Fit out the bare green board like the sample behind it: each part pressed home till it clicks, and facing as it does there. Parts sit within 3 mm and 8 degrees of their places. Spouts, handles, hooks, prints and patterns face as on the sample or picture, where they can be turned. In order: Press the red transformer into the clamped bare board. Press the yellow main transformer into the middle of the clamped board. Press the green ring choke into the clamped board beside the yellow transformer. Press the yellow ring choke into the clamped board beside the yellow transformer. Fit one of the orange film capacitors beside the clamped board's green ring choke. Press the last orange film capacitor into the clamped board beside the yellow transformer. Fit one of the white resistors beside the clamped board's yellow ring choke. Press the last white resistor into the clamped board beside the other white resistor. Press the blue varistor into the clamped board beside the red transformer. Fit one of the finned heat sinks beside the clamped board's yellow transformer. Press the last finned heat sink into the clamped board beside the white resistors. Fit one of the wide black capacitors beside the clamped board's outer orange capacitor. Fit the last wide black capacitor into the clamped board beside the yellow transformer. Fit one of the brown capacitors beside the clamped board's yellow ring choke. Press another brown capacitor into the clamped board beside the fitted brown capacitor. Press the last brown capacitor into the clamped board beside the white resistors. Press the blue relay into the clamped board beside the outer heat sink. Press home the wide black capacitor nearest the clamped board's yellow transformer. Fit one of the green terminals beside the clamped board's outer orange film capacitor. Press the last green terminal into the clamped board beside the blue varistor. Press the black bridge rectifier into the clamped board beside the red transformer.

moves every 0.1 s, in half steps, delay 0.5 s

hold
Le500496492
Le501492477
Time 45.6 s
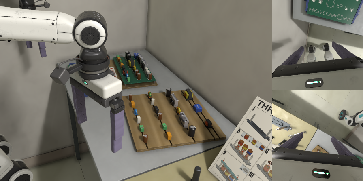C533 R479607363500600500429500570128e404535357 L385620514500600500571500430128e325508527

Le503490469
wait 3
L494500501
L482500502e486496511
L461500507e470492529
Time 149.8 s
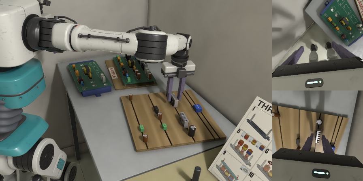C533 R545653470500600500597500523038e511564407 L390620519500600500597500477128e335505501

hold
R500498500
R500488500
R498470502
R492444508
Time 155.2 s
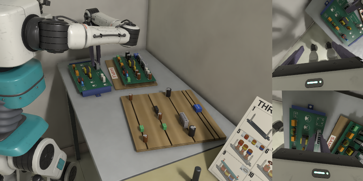C533 R448650545500600500590500544020e493585485 L390620519500600500597500477128e335505501

R502510500498498500500
R502510500498492500500
R502506500500492500500
hold
R502506498
hold
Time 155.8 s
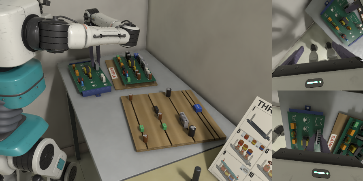C533 R448651545500600501593500537020e493585484 L390620519500600500597500477128e335505501

hold
R502498498
R502492498500498498500
R502492498
hold
R500502500
R500508500
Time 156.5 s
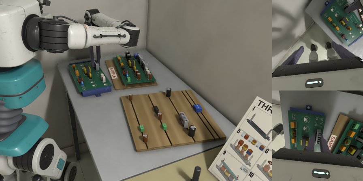C533 R448651545499600500591500541020e493585484 L390620519500600500597500477128e335505501

R500508500
R500510500
hold
hold
hold
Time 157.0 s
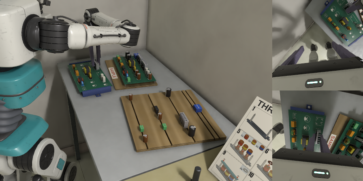C533 R449650545500600500591500542020e493585484 L390620519500600500597500477128e335505501

R500516500
R498522500
R498528500
R500534498
R500540498
R500546498
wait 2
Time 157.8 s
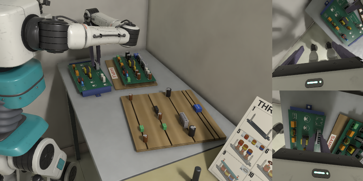C533 R448650545501600500591499542020e493585485 L390620519500600500597500477128e336505501

R500534498
R500526498
R499524496503502503500
R499524496507502505500
R499526496500500502500
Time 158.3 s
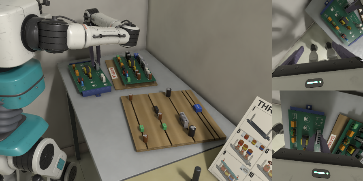C533 R448650545501600501591499542020e493585484 L390620519500600501597500477128e336505501

R498528498491500498500
R498528498487500495500
R498530498485500495500
R500532498494500499500
R499532496503500503500
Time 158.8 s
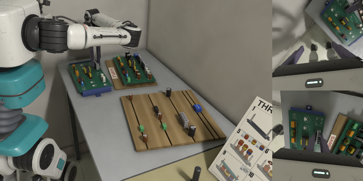C533 R448650545499600504591499542021e495585483 L390620519500600500597500477128e335505501

R499532496503500503500
hold
hold
hold
R500520498
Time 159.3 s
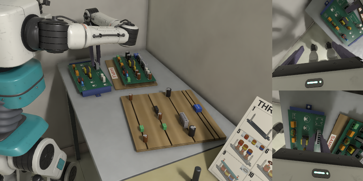C533 R448650545500600500591500542021e493585484 L390620519500600501597500477128e336505501

R500512500
R498510500
hold
hold
R500510500500500500500
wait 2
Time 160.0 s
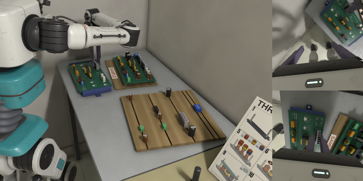C533 R448650545500600500591500542020e493585484 L390620519500600500597501477128e335505501

R498510500500492500500
R498510500500486500500
R498510498498488500500
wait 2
R500510498500516500500
R500510498500528500500
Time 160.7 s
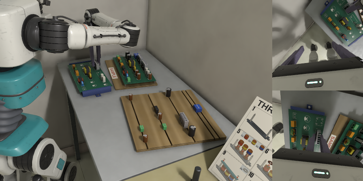C533 R448650545500600501589500546020e493585484 L390620519500600500597500477128e335505501

R500510500498522500500
R498510498
hold
hold
R500510498500492500500
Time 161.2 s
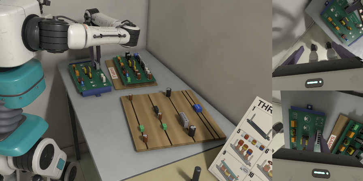C533 R449650545500600501592499539020e493585484 L390620519500600500597500477128e335505501

R498510498500486500500
R500510500498490500500
hold
R500510500500498500500
hold
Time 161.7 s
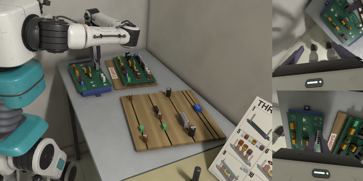C533 R448650545500600501593500537020e493585484 L390620519500600500597500477128e335505501

hold
R500504500
R498498500
R498496500
hold
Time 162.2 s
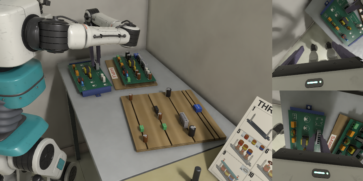C533 R448650545500600501591500542020e493585484 L390620519500600500597500477128e335505501

R500502500
R500508500
R500508500
R500508500
hold
hold
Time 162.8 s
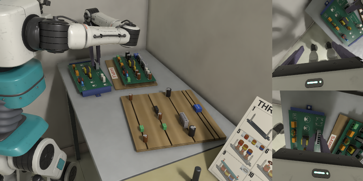C533 R448650545500600500591500542020e493585484 L390620519500600500597501477128e335505501

hold
R500514500
R500520498
R502522498505500503500
R502524498509500504500
R502524498502500502500
R500526498491500498500
R500526498487500495500
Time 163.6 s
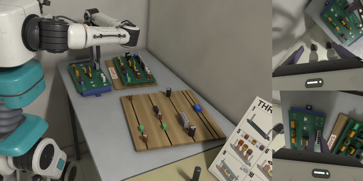C533 R448650545500600501591500542020e493585484 L390620519500600500597500477128e335505501

R500528498486500493500
R502530498493500497500
R501532496503500503500
hold
hold
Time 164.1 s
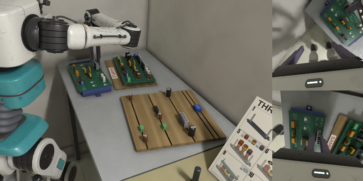C533 R448650545500600501591500542020e493585485 L390620519500600500597500477128e336505501

hold
hold
R502514498
R502502498
R502498498
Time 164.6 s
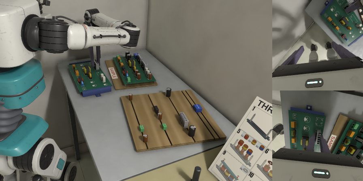C533 R448651545499600502591500542020e493585484 L390620519500600501597500477128e336505501

hold
hold
hold
hold
R498510500
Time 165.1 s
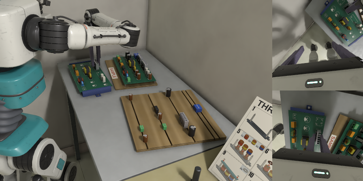C533 R448650545500600500591500542020e493585484 L390620519499600500597501477128e335505501

R498520500502500500500
R500520498507500503500
R500522498507500505500
R500524500500500502500
R498524500493500497500
R498526500488500494500
